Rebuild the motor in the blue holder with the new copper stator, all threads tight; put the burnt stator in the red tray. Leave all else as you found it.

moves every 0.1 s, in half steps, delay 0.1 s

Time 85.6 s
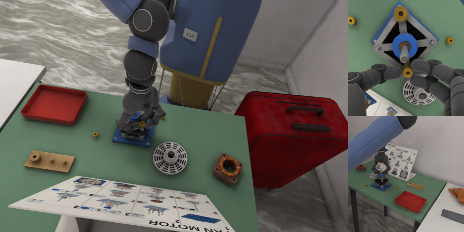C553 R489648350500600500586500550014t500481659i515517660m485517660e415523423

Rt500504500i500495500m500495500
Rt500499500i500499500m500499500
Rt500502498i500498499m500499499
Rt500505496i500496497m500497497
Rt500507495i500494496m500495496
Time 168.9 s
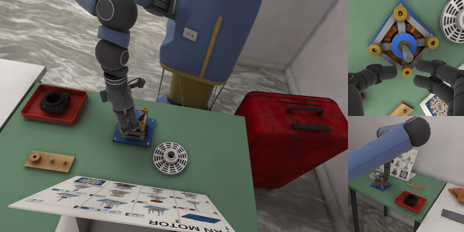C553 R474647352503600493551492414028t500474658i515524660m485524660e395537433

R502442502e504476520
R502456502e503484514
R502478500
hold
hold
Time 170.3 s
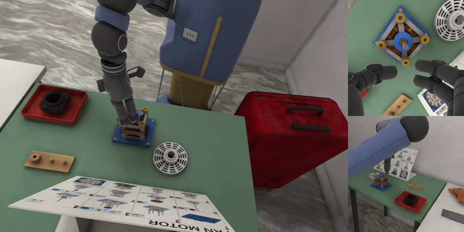C553 R473637352503600493551492414028t500474658i515524660m485524660e397531437

Rt500441512i500560513m500560513
Rt500425500i500575502m500575502
Rt500436487i500564489m500563489
Rt500464486m500535487
Rt500483490i500519490m500519490
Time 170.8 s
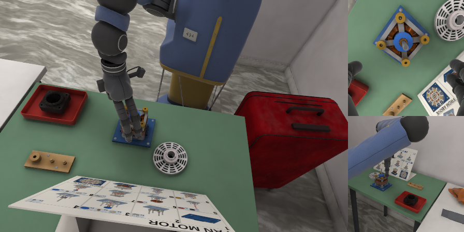C553 R473637352503600493551492414152t500398666i515600670m485600670e397531437

hold
hold
R506498499509500504500i500501499
R511500494516496507500e547472463
R531506475511488506500e559470453
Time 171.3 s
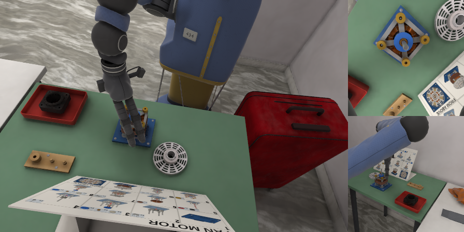C553 R473637352502600495551494414152t500381656i515619660m485618660e398531435

R548508459503478503500
R559512451500470502500
R564514445500468500500
R562514448498472500500e553502442
R554512454498474498500e547500453
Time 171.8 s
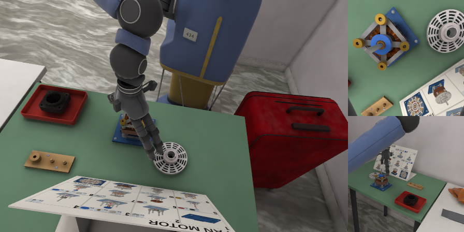C553 R485641341500600501567501426152t500381656i515618661m485619660e414527420

R538510469498482498500e530504467
R523508483498490498500e514510479
R511504496498496500500
hold
hold
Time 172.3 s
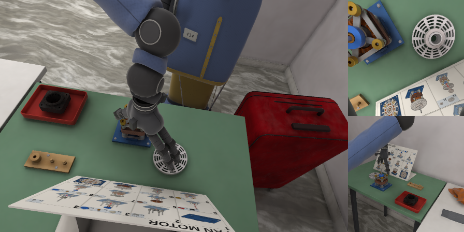C553 R493644334500600500577500436152t500381656i515618661m485619660e422526412

hold
R518506508
R532514516
R526518515
R511516506
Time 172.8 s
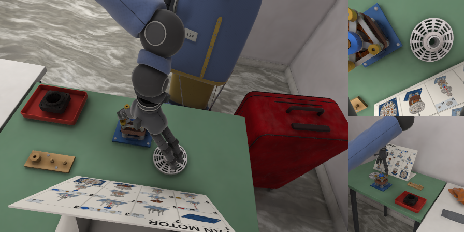C553 R496645335500600500577500436152t500381656i515618661m485619660e423527411

R511510494
R515506485500500498500t500502502
R511504477
R503502475t500505505
R489502478t500506506
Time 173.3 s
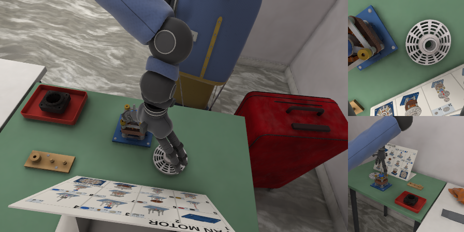C553 R499647333498600501577502436152t500377653i515618661m485619660e426528407

R480502484t500507506
R474502495t500507506e472508514
R475504507t500507505e465508520
R481504518e462510522
R489504525t500505504e460512523
